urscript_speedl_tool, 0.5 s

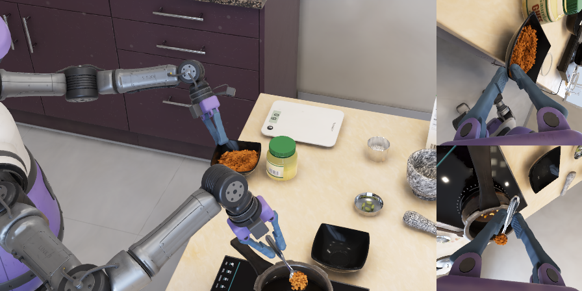R 74 1111 967, 46 89 2, 81 -44 39, 11. L -41 1274 1509, 38 73 -57, 40 -69 -61, 6. Camera 1326, -2 65 76, 100 4 0

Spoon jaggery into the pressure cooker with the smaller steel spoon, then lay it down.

speedl(in_tool([-0.002, -0.006, -0.004, -0.66, 0.11, 0.21]), a=5) # right
rq_move(242) # right
speedl(in_tool([0.000, 0.000, 0.000, 0.00, 0.00, 0.00]), a=5) # left
rq_move(255) # left
